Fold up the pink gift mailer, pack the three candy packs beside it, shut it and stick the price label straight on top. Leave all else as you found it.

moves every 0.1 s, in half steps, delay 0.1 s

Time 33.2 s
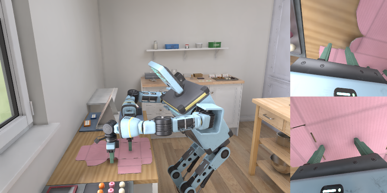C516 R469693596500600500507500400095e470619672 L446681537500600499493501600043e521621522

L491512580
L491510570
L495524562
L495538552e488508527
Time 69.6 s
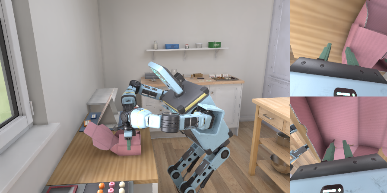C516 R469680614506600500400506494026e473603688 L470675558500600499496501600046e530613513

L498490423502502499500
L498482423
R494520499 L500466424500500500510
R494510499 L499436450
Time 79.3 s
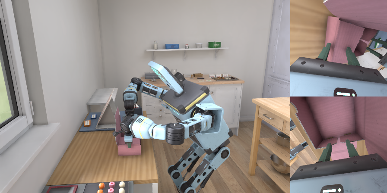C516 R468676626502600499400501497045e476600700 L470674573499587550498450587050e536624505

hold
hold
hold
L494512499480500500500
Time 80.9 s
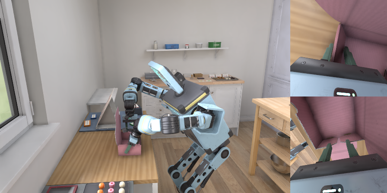C516 R468676626502600499400501497045e475600700 L463688572451587500498499600030e530615512

L493502485498500501490
L493502485498500501490
L493502488499500498491
hold
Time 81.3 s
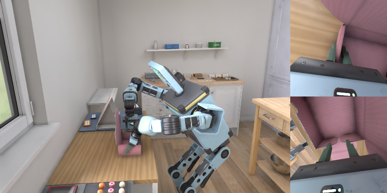C516 R468676626502600499400501497045e475600700 L463689570451587500498499600015e531615511

L494502492
L494510492
L494518492497498500496
L494528492499498498504
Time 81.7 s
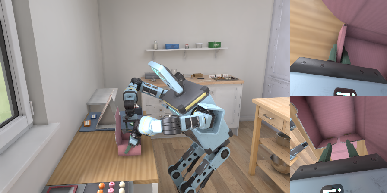C516 R468676626501600499400501497045e475600700 L463689570451587500498499600012e531615511

L494536495
L495540496
L495544496
L495542496
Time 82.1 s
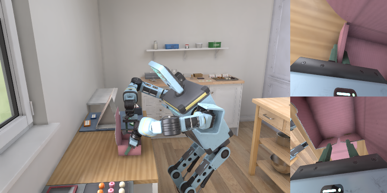C516 R469676626501600499400501497046e475600700 L463691570452588499497500600010e531617511

hold
L492538496500500503500
hold
R501538504
R502522503504500499500 L492534496
R505504504503500500497 L492530496
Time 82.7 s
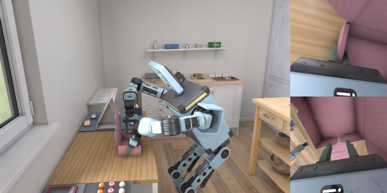C516 R469676626501600498400501497045e475600700 L463691570453588499497500600010e530617511

R507486502501500502500 L492526496
R506472501502498503488 L492522493
R504476505501478502500 L493516491
R505492514500458500482 L493512485
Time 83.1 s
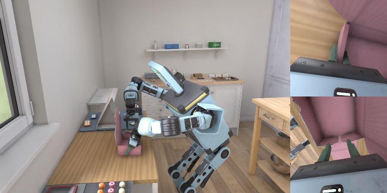C516 R470673626500600500400500497050e476598701 L463691570453588499498500600010e531617511

R508500519500450500500e504502522 L494510472
R509500521500450500492e506500521 L495510461
R512498519500450500500 L497510457
R512500519502450499495 L497510457e523502477
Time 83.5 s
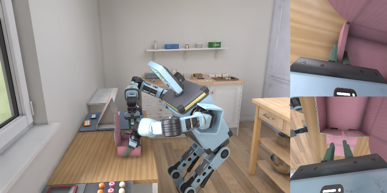C516 R472671630500600500407500462027e477598706 L463691566453588499497500600010e533617509

R510502520502448499500 L496516462e516504485
R508502517500452500500 L496520472
R505502509500470500500 L498522481
R500500503
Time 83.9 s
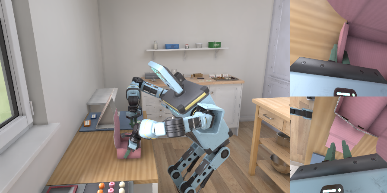C516 R475671635500600500428500430022e478600711 L463691560453588499497499600010e536616505

hold
hold
hold
hold
R498502494
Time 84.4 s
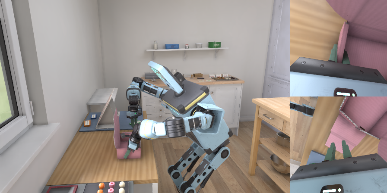C516 R475671635500600500431500427022e478601711 L463691559453588500497499600010e536616505

hold
hold
R498502497
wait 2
R488524530500470500497 L498522491
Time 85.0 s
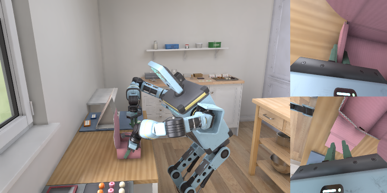C516 R475671635500600500431500428022e478601711 L463691559453588500497499600010e536616505

R476546564503442500495 L498522497
R472554578502432499500e517540568 L497522500
R472552575500432500497 L497522502
R472552572500434500500
